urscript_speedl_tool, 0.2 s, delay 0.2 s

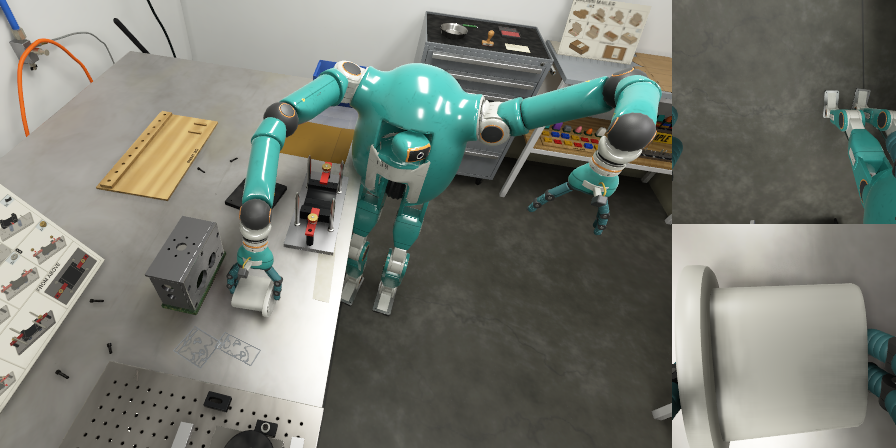R -145 870 523, -5 96 -27, -98 1 20, 97, tips 0 -59 146, 12 55 147, -12 54 147. L 588 612 600, 0 100 -1, -93 0 36, 126, tips 0 75 145, 12 -74 147, -12 -74 147. Base. Camera 1804, 6 75 66, 100 -8 0

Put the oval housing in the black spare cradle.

speedl(in_tool([0.014, -0.014, -0.122, 0.01, 0.00, -0.02]), a=5) # right
rq_move(89) # right
set_thumb([0.000, 0.000, 0.000]) # right
set_index([0.000, 0.000, 0.000]) # right
set_middle([0.000, 0.000, 0.000]) # right
speedl(in_tool([0.000, 0.000, 0.000, 0.00, 0.00, 0.00]), a=5) # left
rq_move(0) # left
set_thumb([0.000, 0.000, 0.000]) # left
set_index([0.000, 0.000, 0.000]) # left
set_middle([0.000, 0.000, 0.000]) # left
set_base([0.000, 0.000, 0.00])
